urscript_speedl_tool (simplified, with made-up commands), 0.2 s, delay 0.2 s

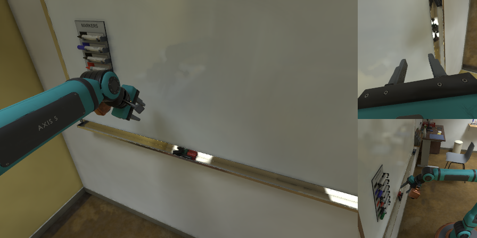R -152 330 605, 27 71 65, -27 71 -65, 51. Camera 1432, 0 52 86, 100 -1 0

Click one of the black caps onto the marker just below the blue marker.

speedl(in_tool([0.140, 0.081, 0.185, -0.55, -0.02, -0.01]), a=5)
rq_move(137)
